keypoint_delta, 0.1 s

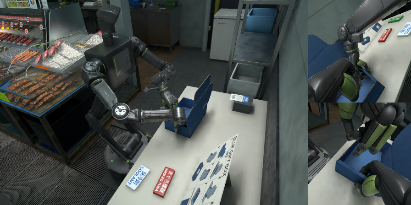R 80 841 823, -21 98 -3, 50 13 85, 9, tips 16 36 124, 21 59 125, 4 59 124, -12 58 121, -28 58 109. L 43 750 876, 9 99 -12, -55 15 82, 0, tips 21 -44 80, 17 -51 125, 6 -44 74, -10 -40 66, -23 -38 59. Base. Camera 870, -4 60 80, 100 7 0

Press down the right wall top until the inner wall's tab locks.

R501497501489499490515502526t499482500i500518499m500516500r500515500l500518501 L529488535492500506489501504t501500500i500504500m500500500r500500501l500500500 B500500500
